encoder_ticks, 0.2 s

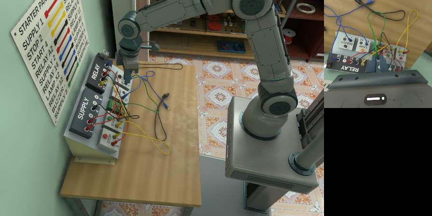R joints -4 25 -6 97 7 52 -33, 596 8 1039, 11 5 -99, -46 89 0, 10. Torso joints 534. Base. Camera 366 653 1692, 9 -63 -77, -98 -20 6
1999,2332,1977,3151,2131,2642,1672,10,534,0,0,2048

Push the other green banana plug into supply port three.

1932,2402,1962,3037,2110,2726,1809,0,534,0,0,2048
